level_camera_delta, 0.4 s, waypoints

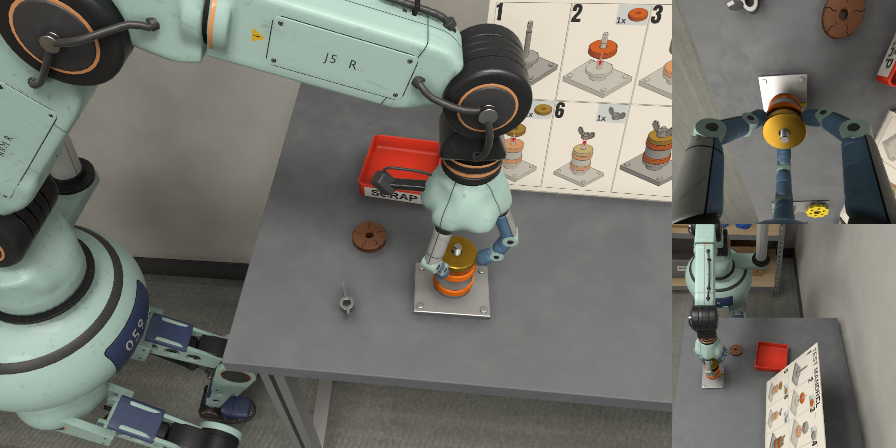R 103 532 382, 0 100 0, 66 0 75, 45, tips 0 -30 146, 26 15 146, -26 15 146. Base. Camera 624, -7 77 63, 100 9 0

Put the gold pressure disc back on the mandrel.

R500508500500501499498t500500500i500501500m499501500 B499500500
